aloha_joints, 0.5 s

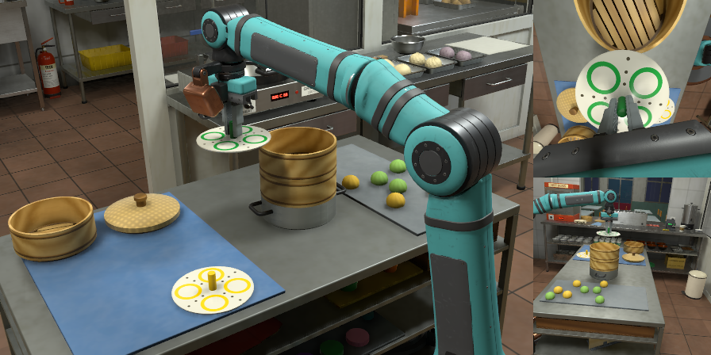R joints -7 4 77 0 99 -96, 677 79 257, 0 0 -100, -97 -22 0, 15. Base. Camera -434 774 736, 75 -52 -42, -59 -81 -4
[-0.126, 0.066, 1.343, 0.004, 1.728, -1.671, 0.13, 0.000, 0.000, 0.000]

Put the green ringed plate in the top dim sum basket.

[0.097, 0.046, 1.356, 0.001, 1.735, -1.880, 0.00, 0.000, 0.000, 0.000]
